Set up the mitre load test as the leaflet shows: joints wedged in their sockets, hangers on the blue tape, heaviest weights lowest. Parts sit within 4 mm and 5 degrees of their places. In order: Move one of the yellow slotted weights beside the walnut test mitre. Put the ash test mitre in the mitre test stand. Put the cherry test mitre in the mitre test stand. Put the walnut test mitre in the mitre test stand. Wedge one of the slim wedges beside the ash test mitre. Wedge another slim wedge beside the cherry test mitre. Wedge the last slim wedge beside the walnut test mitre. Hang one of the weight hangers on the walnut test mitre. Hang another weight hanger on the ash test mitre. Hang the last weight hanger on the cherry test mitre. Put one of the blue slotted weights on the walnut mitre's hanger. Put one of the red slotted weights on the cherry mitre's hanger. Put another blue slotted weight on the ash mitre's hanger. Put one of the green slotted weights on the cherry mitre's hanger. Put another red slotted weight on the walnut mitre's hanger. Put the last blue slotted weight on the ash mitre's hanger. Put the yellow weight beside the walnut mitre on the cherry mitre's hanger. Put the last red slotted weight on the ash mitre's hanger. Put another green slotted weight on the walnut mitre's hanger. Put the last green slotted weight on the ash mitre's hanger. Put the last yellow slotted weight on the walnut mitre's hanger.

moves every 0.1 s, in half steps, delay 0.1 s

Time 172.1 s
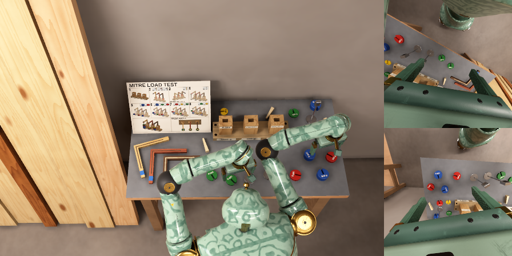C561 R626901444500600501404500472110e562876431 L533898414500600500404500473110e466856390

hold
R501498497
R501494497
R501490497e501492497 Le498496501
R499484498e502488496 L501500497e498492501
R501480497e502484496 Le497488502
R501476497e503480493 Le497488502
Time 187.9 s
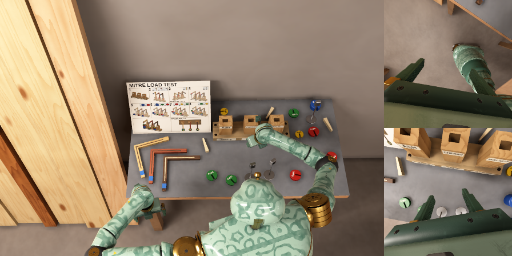C561 R558947478489595529593499536066e626903424 L439933383502600493597499523110e404863324

B527490517
B528489518
B530489519
B531488520
B531488521
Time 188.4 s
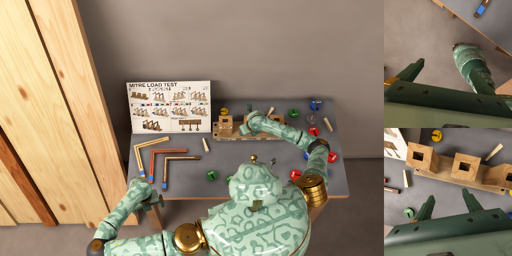C561 R549947494487595528591500542066e621903444 L436933392503600494596499529110e405863330

B531488521
B531489520
R499498498 B530489519
B528490518
B526490517
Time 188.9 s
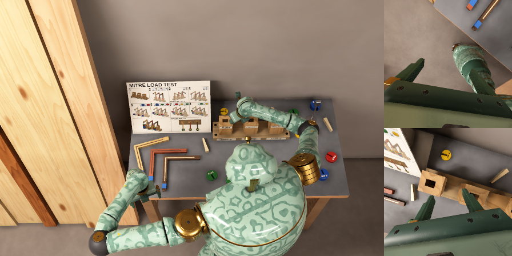C561 R538947511485595527587499549066e613903467 L433933401503600494593499536110e407863337

B524491515
B521492513
B518493512
B515494510
B511496507
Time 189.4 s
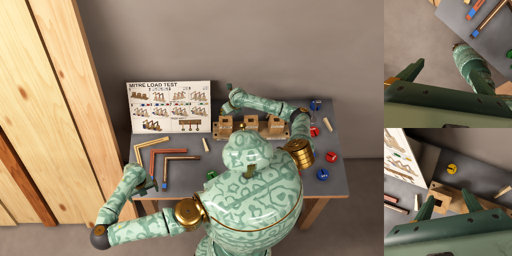C561 R529947523484595526585500553066e607903483 L430933408504600494591499541110e407863343

B508497505
hold
hold
hold
hold
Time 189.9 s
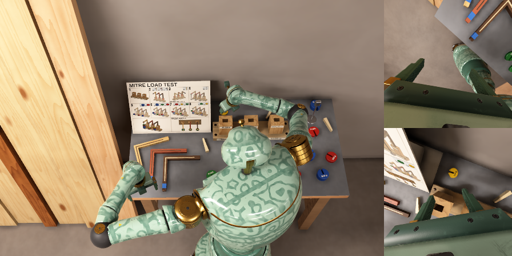C561 R527947526484595526584500554066e605903488 L430933409504600494591499542110e407863344

hold
R495530545
R490564586
R489590585498500501500
R493600561
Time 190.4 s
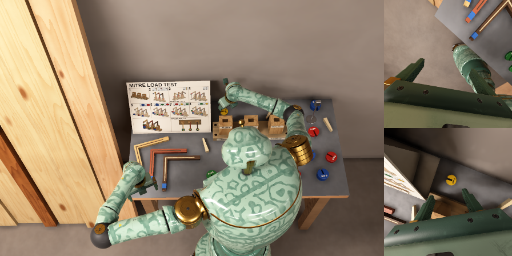C561 R526956537484595525584500554066e600905488 L430933409503600494591499542110e407863344

R499584536
R501558521
R501528509
R499510503
R500500500
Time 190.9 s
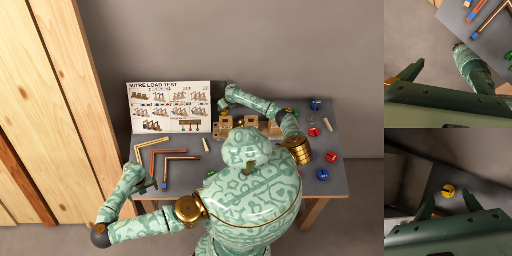C561 R525972544484595525584500554066e591909486 L430933409504600494591499542110e407863344

hold
hold
hold
R498516501
R497534502
R495542503
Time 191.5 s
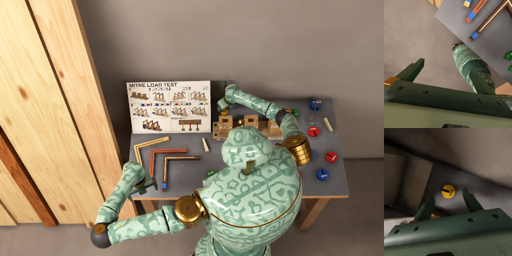C561 R525973544483595526584500554066e591909486 L430933409504600494591499542110e407863344

R495540503501500502500
R497534502
R498528501
R499520503
R498512501
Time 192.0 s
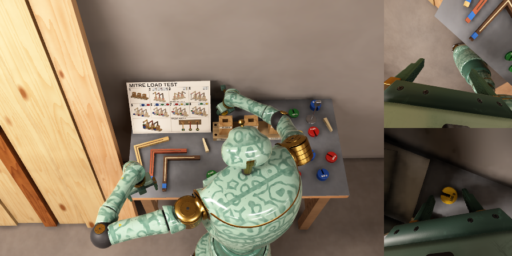C561 R524983545483595526584500554066e586911484 L430933409504600494591499542110e407863344

R498504501
hold
hold
R502500499500500500460
R502500499500500500460
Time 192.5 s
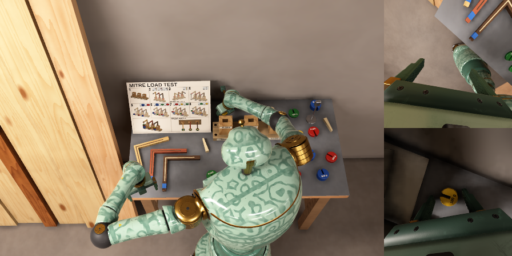C561 R524985545483595526584500554066e585911484 L430933409504600494591499542110e407863344

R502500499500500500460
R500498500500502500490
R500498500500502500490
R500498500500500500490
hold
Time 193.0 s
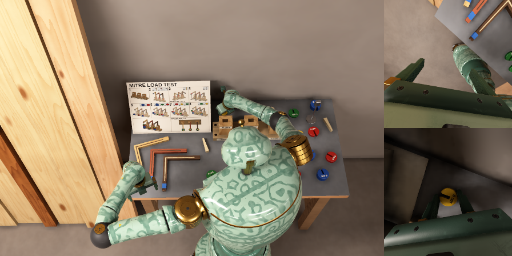C561 R524985545483595526584500554043e585912484 L430933409504600494591499542110e407863344

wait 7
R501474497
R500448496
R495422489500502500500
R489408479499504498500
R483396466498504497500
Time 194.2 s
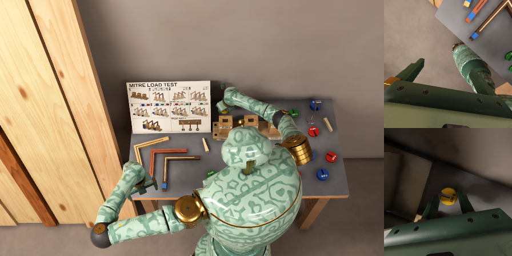C561 R523976544483595526585500553044e589910485 L430933409504600494591499542110e407863344

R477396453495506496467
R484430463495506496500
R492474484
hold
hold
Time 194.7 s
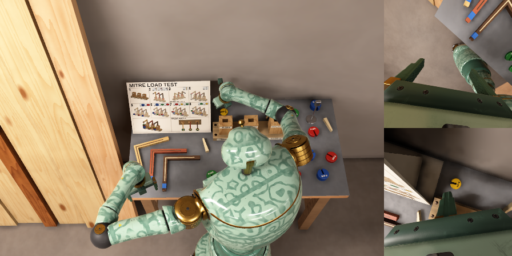C561 R520956536486596525587499550000e591906488 L430933409504600494591499542110e407863344

hold
R515542517501494502540
R527582532502488503540
R527582532502488503540
R518554522504492502532
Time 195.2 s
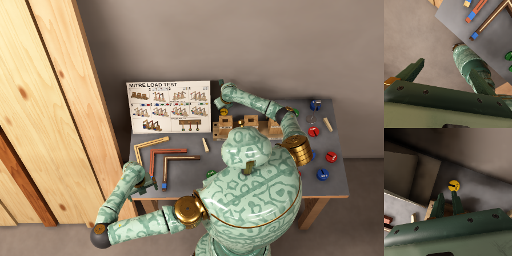C561 R522965539485596524585500553034e592908487 L429933409504600494591499542110e407863344

R510526508
R504508502503498501500
hold
hold
R501518502498498501500
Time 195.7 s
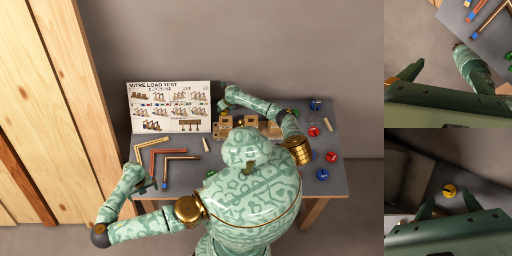C561 R524972543483595526582500557066e592909486 L430933409504600494591499542110e407863344

R499534503
R499542506500498500500
R499540506
R498534504
R498528501
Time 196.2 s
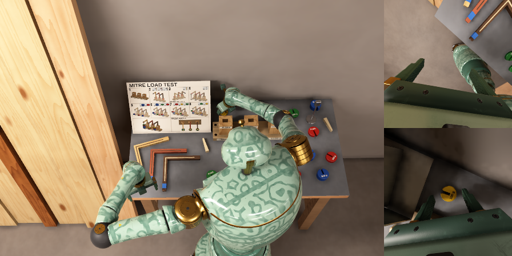C561 R524980544482595525581500558066e588911485 L430933409504600494591499542110e407863344

R498520501
R500514500
hold
R500500500
R500498500500500500460
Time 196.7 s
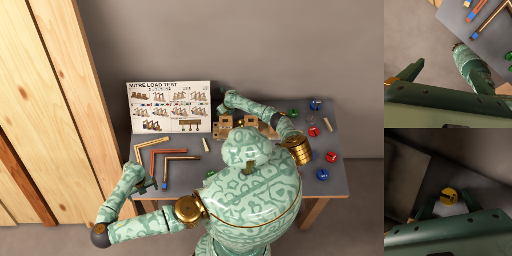C561 R524985544482595525581500558066e586912484 L430933409504600494591499542110e407863344

R500500500500500500460
R500500500500500500460
R500500500500500500490
R500500500500500500490
R500500500500500500490
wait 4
R502476499
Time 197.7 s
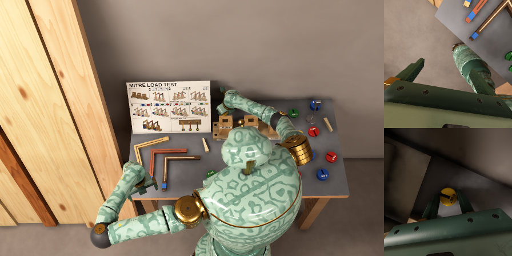C561 R524985544482595525581500558043e585912484 L430933409504600494591499542110e407863344

R501450497
R499424491
R498406485497500499500
R494390475497502499500
R490386466496506498500
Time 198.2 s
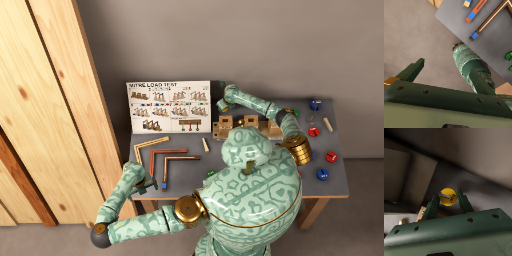C561 R523968542482595525582500558043e592909486 L430933409504600494591499542110e407863344

R483404450495512496500
R472428433494520494500
R458458411495528492500
R450482397495532492500
R445498386495534492500
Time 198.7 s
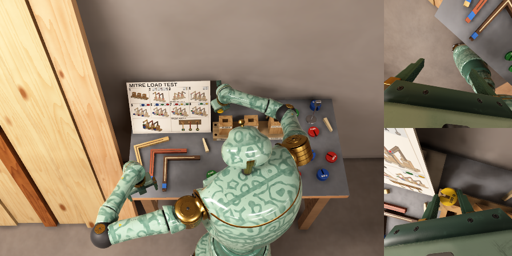C561 R516949524490597523590499543043e592904489 L430933409504600494591499542110e407863344

R445506383497532495500
R445514383500530496500
R447522385501530497500
R446532388503534501500e431528465
R451542392507540503500e434534454
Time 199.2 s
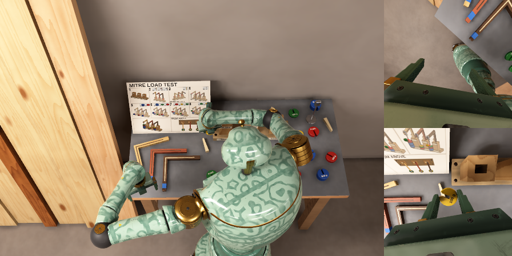C561 R503953494501597523599495516043e576908486 L430933409503600494591499542110e407863344

R455552398508546505500
R459562401509550506500
R459568405509544506500
R462572413508532505500
R472566437505520504500
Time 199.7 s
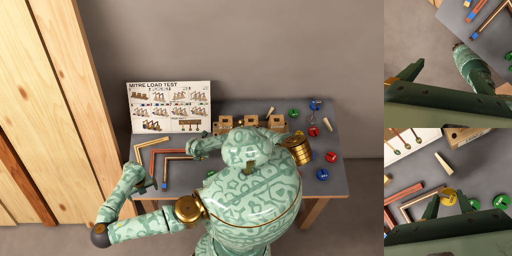C561 R491969468509596528597498476043e559917471 L430933409503600494591499542110e407863344

R487558464502510503500
R496550486
R501542497
R500532500
R500520500
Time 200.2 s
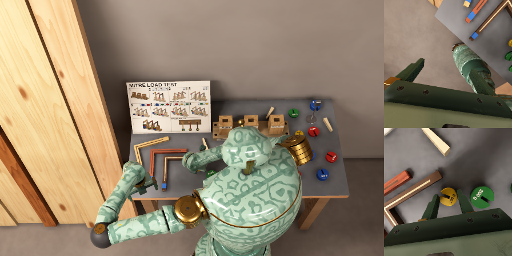C561 R489983461509595529595500469043e554921462 L430933409504600494591499542110e407863344

R500508500
hold
hold
R503502501500500500523
hold
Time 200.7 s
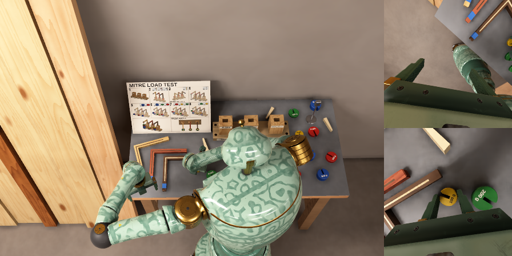C561 R488985461509595529595500469045e554921461 L430933409504600494591499542110e407863344

hold
R500498500
R500484500
R498458501502500499500
R496436519509492499474
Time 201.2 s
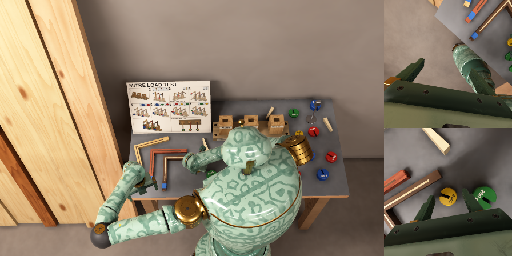C561 R489983461509595529595500469066e554921461 L429933409504600494591499542110e407863344

R492428552518482498500
R490428582525474498500
R489428599532468499500
R491438591531470500500
R494454565522478498500
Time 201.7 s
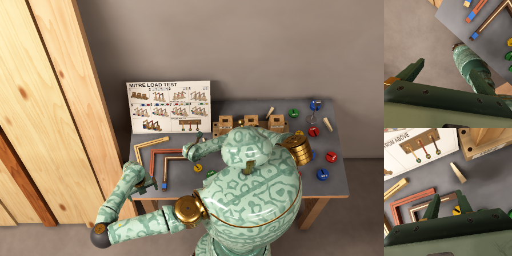C561 R486965479501587549599504490040e555915470 L429933409504600494591499542110e407863344

R496472538513488499500
hold
R499498503
hold
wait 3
R502500499
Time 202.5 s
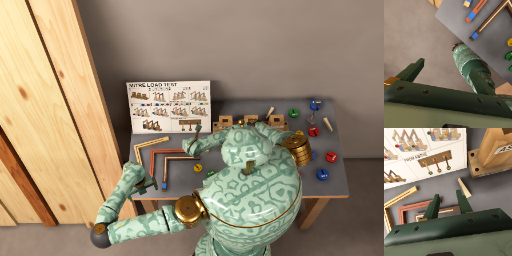C561 R485960486498583556600504498040e556911475 L430933409504600494591499542110e407863344

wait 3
B500502500
B500507500
B501513500
B502521500
B502528500
